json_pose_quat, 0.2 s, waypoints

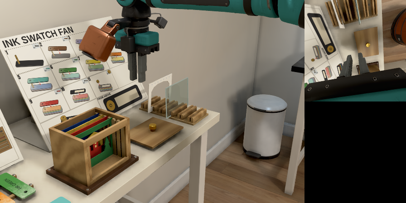R 886 228 952, 0 0 -100, -93 -37 0, 18. Camera 109 659 1247, 79 -48 -38, -53 -85 -1
{"arm": {"position": [0.886, 0.228, 0.952], "rotation": [0.000, 0.827, -0.562, 0.002], "gripper": 0.018}}

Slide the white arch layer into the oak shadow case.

{"arm": {"position": [0.927, 0.165, 0.952], "rotation": [0.001, 0.827, -0.563, 0.006]}}
